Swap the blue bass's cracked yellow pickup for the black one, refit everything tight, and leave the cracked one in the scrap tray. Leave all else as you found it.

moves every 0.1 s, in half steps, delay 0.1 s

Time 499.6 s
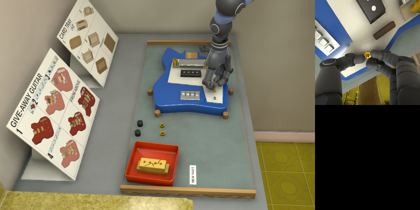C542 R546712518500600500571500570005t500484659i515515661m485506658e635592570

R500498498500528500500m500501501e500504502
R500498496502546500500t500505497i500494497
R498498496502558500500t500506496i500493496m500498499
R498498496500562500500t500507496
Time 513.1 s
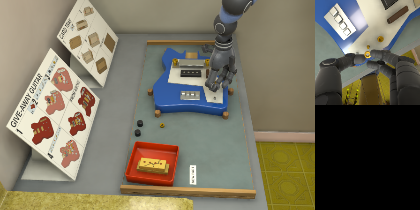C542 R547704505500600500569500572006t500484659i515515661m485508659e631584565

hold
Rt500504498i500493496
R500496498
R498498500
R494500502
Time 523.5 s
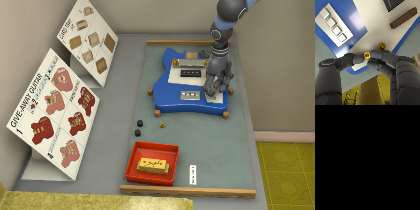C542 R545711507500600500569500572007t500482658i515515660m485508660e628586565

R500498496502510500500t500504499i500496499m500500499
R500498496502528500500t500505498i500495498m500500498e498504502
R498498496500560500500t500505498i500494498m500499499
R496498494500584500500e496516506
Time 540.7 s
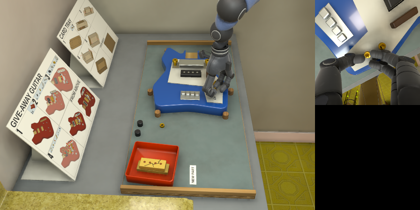C542 R545711507500600500569500573009t500483660i515514660m485513660e628586564

Ri500500499m500495500
Rt500501499i500499499m500498500
R500498496500506500500t500504498i500498498m500500499
R500498496500514500500t500506497i500495498m500499498
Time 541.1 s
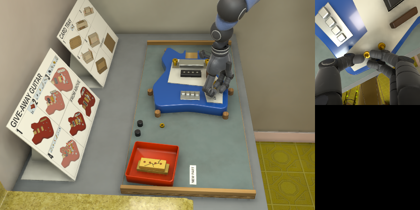C542 R545712507500600500571500570007t500482659i515514660m485509660e628586565

R498498496502536500500t500507497i500494498m500497498
R496498494502568500500t500505498i500495498m500499499e494512504
R496498494500588500500t500503498i500496498m500501500
R496498496500594500500t500503498i500495498m500501501e496518506
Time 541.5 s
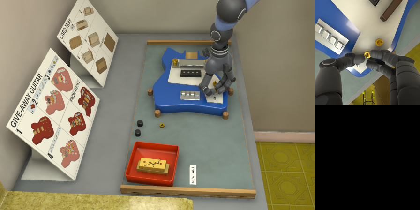C542 R544712507500600500594500534006t500483659i515514661m485508658e627588565

R494498498502596500500t500504497i500494497
R494498498502596500500m500499499
R494498500500596500500t500505497i500493497m500498499e498518506
R496498500500598500500t500506497
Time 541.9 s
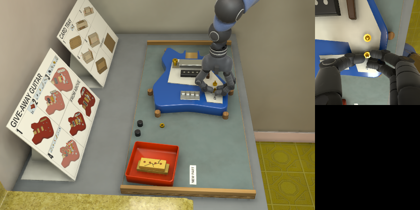C542 R543712507500600500589500455006t500483659i515514660m485508658e626591566

R496498502500598500500
R496498502500598498500t500507497i500492497m500498500e498518508
R498498502502598498500t500506497i500492497m500499500
R498498502502578500500t500502499i500496499
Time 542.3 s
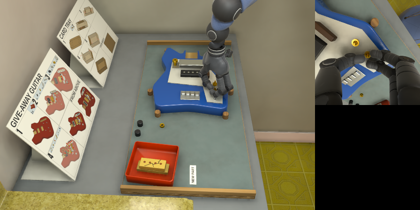C542 R542712508501600500544500410005t500483659i515515661m485506658e625594567

R500498500500548500500t500499500i500500499m500501500e502510504
R500498498500516500500t500498500i500502500m500503500
R502498498500488500500t500496500i500504500m500505500
R502498496500454502500t500495500i500505500m500505500
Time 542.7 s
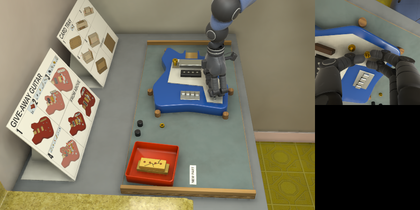C542 R542712508501600500532500405010t500481659i515517661m485509658e626595567

R504496494500424502500t500497500m500509501e500492496
R504496492500408500500m500508501
R506496492500404500500t500501500m500507502
R506498494500404500500e504490498
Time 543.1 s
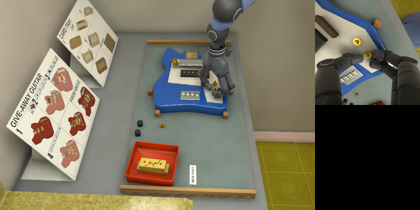C542 R542712507500600500585500447018t500479659i515520661m485518659e626593566

R506498496500406502500
R508496496498404500500t500500499i500499499e506486496
R508496498498404500500e506486496
R506496498500404502500e508488498
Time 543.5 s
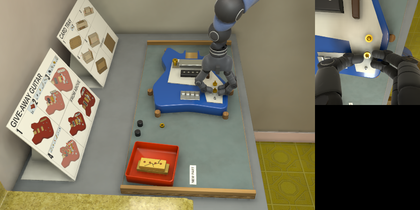C542 R544712507500600500600500508017t500479658i515519660m485519660e627589565

R506498500500406502500
R506498500500406500500t500502500i500499500m500498500
R506498500500426500500t500505500i500495500m500495500e504492498
R504498498500458500500
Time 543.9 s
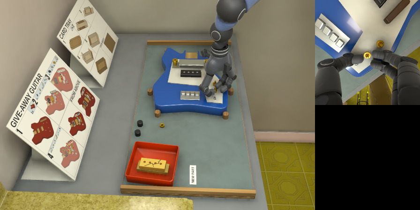C542 R545712507500600500572500569012t500482658i515517660m485516660e628586565

R502496498500484500500t500504500i500495500m500495500
R502496498500496500500t500499500i500495500m500495500
Ri500501500m500495500
Ri500501499m500495500
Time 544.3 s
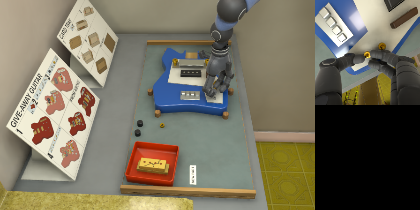C542 R545712507500600500569500572009t500481659i515514660m485511660e628586564

Rt500501499i500499499m500500499
R500498496500508500500t500503499i500497499m500500499
R500498496500518500500t500502500i500499500m500499500
R498498496500542500500m500500501
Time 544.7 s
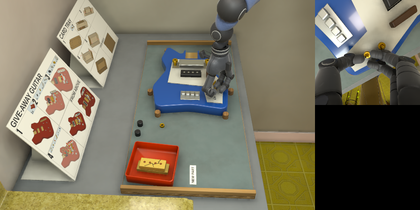C542 R545712507500600500573500568008t500482659i515515660m485510659e628586565

R496498496500572500500t500503498i500498499m500498499e496514504
R496498494502590500500t500505497i500496498m500497498
R496498494502596500500t500506497i500495498m500496498
R496498496500596500500t500506497i500494498e494516504
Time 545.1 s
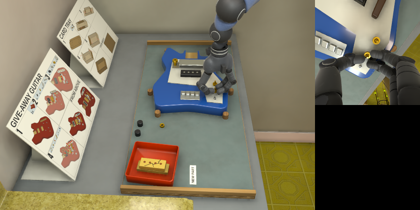C542 R543712507499600501599500513006t500483658i515515660m485507658e627589565

R496498498500596500500t500506497m500498499
R496498498500594498500i500493497m500498500
R496498500500596498500t500507497e496522508
R496498500502600500500
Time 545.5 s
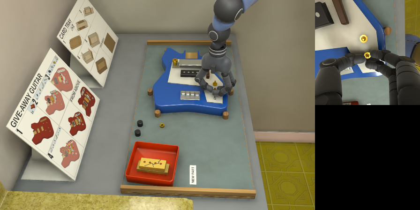C542 R542712507500600500583500444004t500483659i515515660m485504658e626592566

R496498500502600500500e498518506
R498500502500596500500t500505497i500494497
R498500500500570500500t500502499i500498499
R500498500502542500500t500499500i500501500m500501500
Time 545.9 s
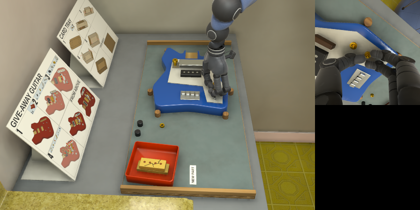C542 R542712508500600500530500405004t500484659i515516660m485504658e626595568

R500498498502510500500t500498500i500502500m500503500
R500498496500482500500t500496500i500504500m500504500e500494498
R502498494500448500500t500495500i500505500m500505500
R504496492500420500500i500503500m500511501
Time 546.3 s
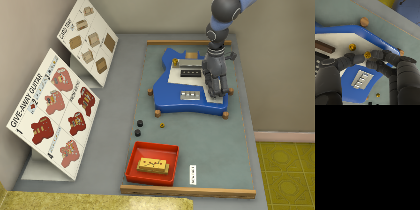C542 R542712508500600500541500409011t500480659i515519661m485507658e626594567

R506498492498406500500t500499500i500501500m500512502e502488496
R506498494498404502500i500499500
R506496494500404502500
R508496496500404500500e504490498
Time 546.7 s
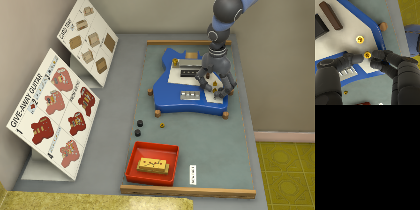C542 R543712507500600500591500458018t500479659i515519661m485519660e626591566

R506496496500404500500e504486496
R506496498498404500500
R508498498498406500500e508492500
R508498500500406502500e508488498
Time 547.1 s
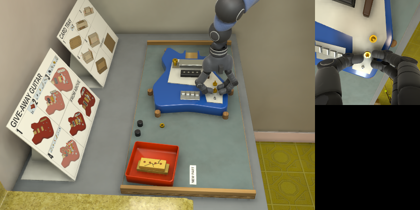C542 R544712507500600500596500528018t500479659i515519660m485519660e627588565

R506496500500408502500t500505500i500496500m500497501e506488496
R504496500500432500500t500506500i500494500m500496501
R502498500500464500500t500506500m500495500
R502498498500486500500t500499500i500494500m500494500
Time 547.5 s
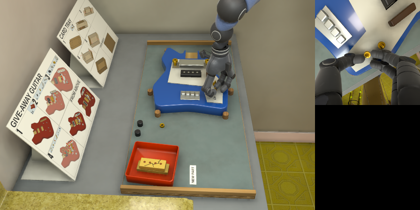C542 R545712507500600500570500571010t500483659i515515661m485516660e628586564

R502498498t500499499i500499499m500494499
Rm500495500
Ri500500499m500495500
Rt500502499i500498499m500500499
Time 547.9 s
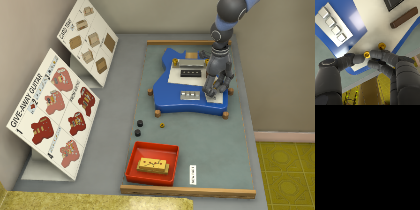C542 R545712507500600500569500572008t500482659i515514660m485510660e628586564

R500496496500508500500t500503499i500496499m500499499
R500496496500522500500
R498498496500550500500t500503499
R496498496502578500500t500504498i500495498m500498499e494514504
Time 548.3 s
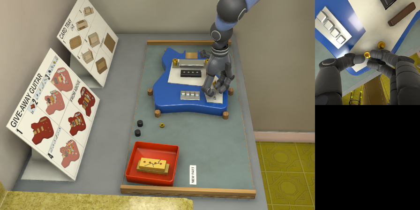C542 R544712507500600500582500558007t500483659i515514661m485509659e628587565

R496498496502592500500t500505498i500494497
R496498496502596500500m500498499e496516506
R496498498500598500500t500506497i500493497m500498499
R496498498500596500500i500492497e496518506
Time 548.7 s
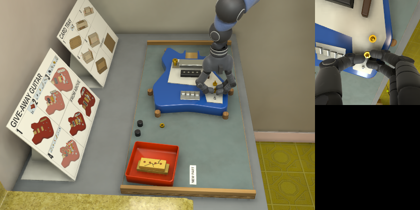C542 R543712507500600500598500481005t500483659i515514661m485507658e627590566

R496498500500596498500i500492496m500498499
R496498500502594498500t500507496i500491496
R496498500502580500500e498514506
R498498500500566500500t500509495i500490495m500498499
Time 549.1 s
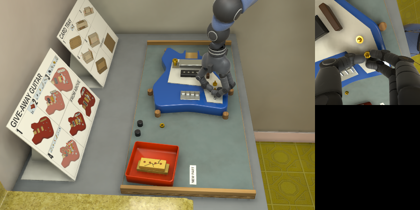C542 R542712507500600500572500430004t500483659i515514661m485505658e626593566

R500498500500558500500
R500498502502554500500e500510504
R500498502502554500500t500510495i500488494m500498499
R500498500500552500500
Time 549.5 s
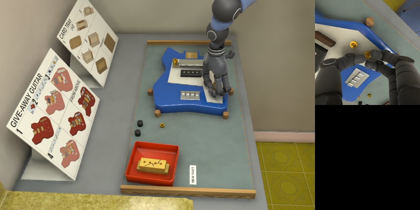C542 R542712508500600500536500407003t500484659i515515661m485504657e626595567

R500498500500534500500
hold
hold
R502500496500498500500t500507496i500490495
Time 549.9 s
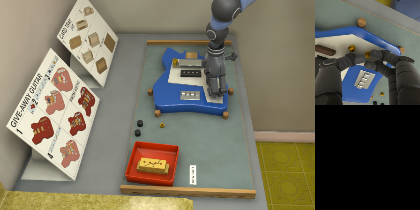C542 R541711508500600500521500402002t500484659i515515662m485503656e626596568

R502500496500494500500t500503498i500496498
R502500496500486500500t500499500i500501500m500501500
R502500496500472500500t500498500i500502500m500502500e500494498
R502498494500444500500t500496500i500504500m500504500
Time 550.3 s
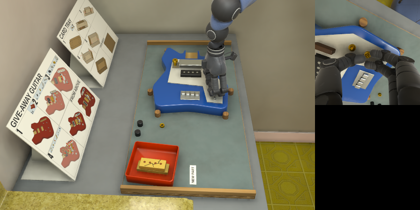C542 R542712508501600500532500405004t500483659i515516661m485503656e626595567

R504496492500416502500t500495500i500505500m500505500
R506498492500406502500t500495500i500505499m500512502e504490498
R506498494500404500500t500498500i500502499m500512503e504484496
R506496494500402500500t500501500i500500499
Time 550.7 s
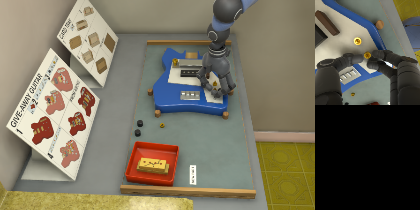C542 R542712507500600500584500446017t500478659i515520661m485513658e626592566

R508496496498402500500t500501500m500505502e506490498
R506496498498418500500t500508500i500494500m500497502e508490500
R504496498500450502500m500496501
R502498498500478500500i500495500
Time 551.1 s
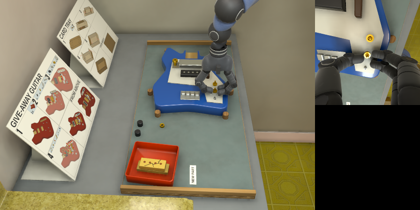C542 R543712507499600500600501503010t500483660i515516661m485514660e627589565

R502498496500492500500t500499499i500494500m500495500
Ri500499500m500495500
Ri500499499m500495500
R502498498t500501499i500498499m500500499
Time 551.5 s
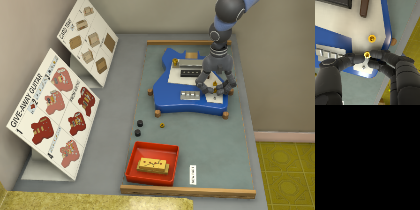C542 R544712507500600500600500505008t500482659i515514661m485510660e627589565

Rt500504498i500496498m500499498
Rt500506497i500495497m500498498
Ri500494497
R502498500t500506497
hold
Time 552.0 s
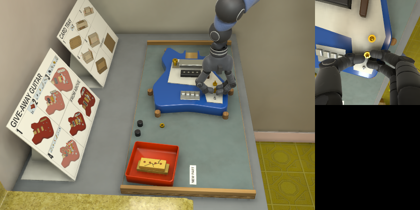C542 R543712507500600500600500505006t500483659i515514661m485508658e627589566

Rt500507497i500493497m500499500
Rt500507496m500498499
R502498498500502500500t500509496i500491496m500497499
R502498498500510500500t500509494m500497498
R502498498500520500500t500509495i500490495
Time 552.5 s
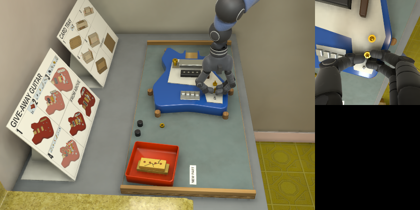C542 R543712507499600500600501502005t500483659i515515661m485505657e627590566

R500498500502536498500m500499499
R500498500502550498500e496508502
R500498500500558500500
R500498500500558500500
